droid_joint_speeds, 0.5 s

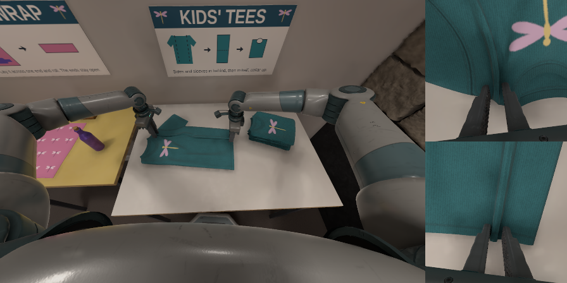R joints 78 23 -103 93 -103 73 -16, 592 -76 15, 0 0 -100, 100 -1 0, 21. L joints 71 52 -93 94 77 -73 -47, 599 360 14, 0 0 -100, -100 1 0, 21. Torso joints 755. Base. Head 3 56. Camera 125 5 668, 56 3 -83, 5 -100 0

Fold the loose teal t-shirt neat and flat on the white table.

[0.00, 0.00, 0.00, 0.01, 0.00, 0.00, 0.01, 0.92, 0.00, 0.00, 0.00, 0.00, 0.00, 0.00, 0.00, 0.91, 0.000, 0.000, 0.000, 0.000, 0.00, 0.00]
